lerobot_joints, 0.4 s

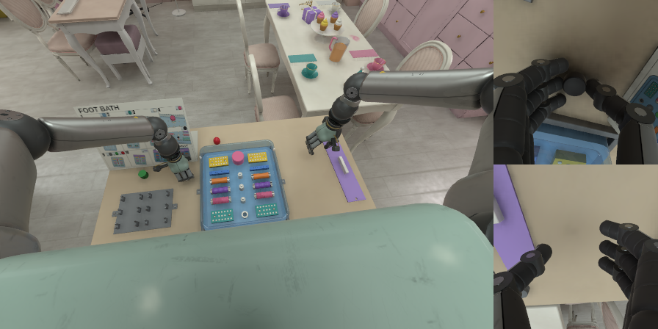R joints 91 53 -122 91 -58 0 38, 513 -377 119, 0 1 -100, 0 100 1, 53, tips 0 -36 145, 23 34 147, 0 34 147, -23 34 147. L joints 78 33 -121 85 -52 -7 -23, 507 229 24, 0 0 -100, 97 26 0, 22, tips 0 19 145, 23 -17 146, 0 -20 147, -23 -17 146. Torso joints 855. Base. Camera 120 -9 782, 46 -6 -89, -12 -99 0
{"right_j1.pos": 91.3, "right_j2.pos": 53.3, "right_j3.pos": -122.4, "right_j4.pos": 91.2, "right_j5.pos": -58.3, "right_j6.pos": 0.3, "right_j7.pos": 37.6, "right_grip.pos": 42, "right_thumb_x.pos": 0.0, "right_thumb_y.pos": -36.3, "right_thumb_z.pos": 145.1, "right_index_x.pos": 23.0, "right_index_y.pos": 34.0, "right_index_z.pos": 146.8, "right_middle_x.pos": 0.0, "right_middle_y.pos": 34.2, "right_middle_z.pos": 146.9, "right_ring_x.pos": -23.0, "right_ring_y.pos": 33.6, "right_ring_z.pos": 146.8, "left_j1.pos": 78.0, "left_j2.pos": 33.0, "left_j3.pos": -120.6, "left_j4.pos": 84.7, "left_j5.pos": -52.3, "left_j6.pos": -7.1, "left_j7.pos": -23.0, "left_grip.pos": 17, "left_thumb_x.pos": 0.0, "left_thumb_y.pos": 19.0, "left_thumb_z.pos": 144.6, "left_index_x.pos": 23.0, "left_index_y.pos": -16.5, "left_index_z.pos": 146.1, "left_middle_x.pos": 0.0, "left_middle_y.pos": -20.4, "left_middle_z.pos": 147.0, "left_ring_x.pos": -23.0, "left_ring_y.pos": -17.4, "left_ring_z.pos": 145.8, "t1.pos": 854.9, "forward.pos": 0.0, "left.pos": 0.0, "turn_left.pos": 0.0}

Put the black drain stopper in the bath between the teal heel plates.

{"right_j1.pos": 91.3, "right_j2.pos": 53.4, "right_j3.pos": -122.4, "right_j4.pos": 91.3, "right_j5.pos": -58.3, "right_j6.pos": 0.2, "right_j7.pos": 37.6, "right_grip.pos": 41, "right_thumb_x.pos": 0.0, "right_thumb_y.pos": -36.2, "right_thumb_z.pos": 145.1, "right_index_x.pos": 23.0, "right_index_y.pos": 33.6, "right_index_z.pos": 146.7, "right_middle_x.pos": 0.0, "right_middle_y.pos": 33.8, "right_middle_z.pos": 146.8, "right_ring_x.pos": -23.0, "right_ring_y.pos": 33.3, "right_ring_z.pos": 146.8, "left_j1.pos": 79.4, "left_j2.pos": 34.2, "left_j3.pos": -119.9, "left_j4.pos": 86.8, "left_j5.pos": -53.7, "left_j6.pos": -6.9, "left_j7.pos": -21.9, "left_grip.pos": 5, "left_thumb_x.pos": 0.0, "left_thumb_y.pos": 9.5, "left_thumb_z.pos": 141.4, "left_index_x.pos": 23.0, "left_index_y.pos": -12.4, "left_index_z.pos": 144.9, "left_middle_x.pos": 0.0, "left_middle_y.pos": -10.6, "left_middle_z.pos": 144.0, "left_ring_x.pos": -23.0, "left_ring_y.pos": -13.3, "left_ring_z.pos": 144.6, "t1.pos": 855.0, "forward.pos": -0.2, "left.pos": 0.0, "turn_left.pos": 0.0}
